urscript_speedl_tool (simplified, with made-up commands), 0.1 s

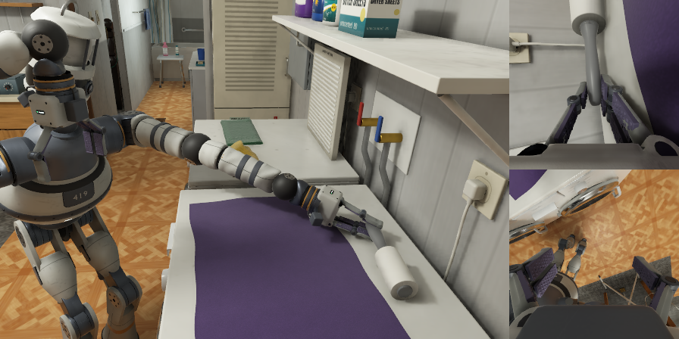R -345 312 631, 0 100 0, -32 0 -95, 120. L 295 495 709, 89 24 -39, -22 97 10, 20. Camera 1375, 1 44 90, 100 -3 0

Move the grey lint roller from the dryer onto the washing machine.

right: speedl(in_tool([0.000, 0.000, 0.000, 0.00, 0.00, 0.00]), a=5)
right: rq_move(0)
left: speedl(in_tool([-0.017, -0.076, -0.094, 0.00, 0.00, 0.00]), a=5)
left: rq_move(255)
